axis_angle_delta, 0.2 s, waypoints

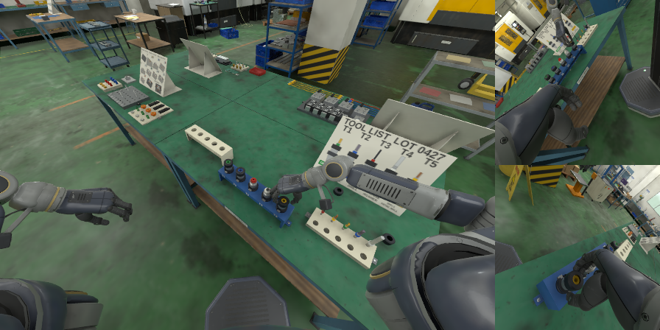R 397 -174 145, 0 -1 -100, 30 95 -1, 45, tips 14 16 124, 24 76 125, 7 76 125, -10 40 63, -22 39 57. L 340 374 225, 0 0 -100, -25 97 0, 40, tips 15 -19 124, 24 -74 125, 7 -74 125, -10 -40 66, -21 -39 60. Base. Camera 109 -6 712, 64 -6 -76, -9 -100 0

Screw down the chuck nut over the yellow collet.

right position: 0.0 0.0 0.1; rotation: 0.01 0.00 1.00 24.6; gripper: 4.5; thumb: 0.0 0.0 0.0; index: 0.0 0.0 0.0; middle: 0.0 0.0 0.0; ring: 0.0 0.0 0.0; little: 0.0 0.0 0.0
left position: 0.0 0.0 0.0; rotation: 0.62 -0.78 -0.06 0.4; gripper: 4.0; thumb: 0.0 0.0 0.0; index: 0.0 0.0 0.0; middle: 0.0 0.0 0.0; ring: 0.0 0.0 -0.1; little: 0.0 0.0 0.0
base: 0.0 -0.1 0.0
